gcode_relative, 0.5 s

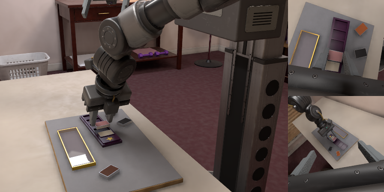R 442 -57 306, 42 65 -63, 81 -58 -5, 110. L 522 135 53, 4 -49 -87, -100 -6 -1, 37. Camera 741 890 427, -39 -85 -37, -91 41 1

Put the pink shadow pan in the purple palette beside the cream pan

T2 G91 G1 X0.0 Y-0.5 Z-12.6 A0.0 B0.0 C0.0 S25.9
